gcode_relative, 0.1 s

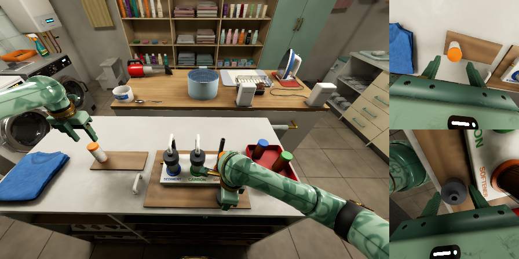R 325 -109 39, 0 -1 -100, 99 -12 0, 66. L 498 433 163, 0 0 -100, -1 -100 0, 62. Base. Head 0 45. Camera 124 1 590, 71 0 -71, 1 -100 0

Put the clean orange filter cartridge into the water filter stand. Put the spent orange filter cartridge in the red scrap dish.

T1 G91 G1 X0.6 Y0.1 Z22.1
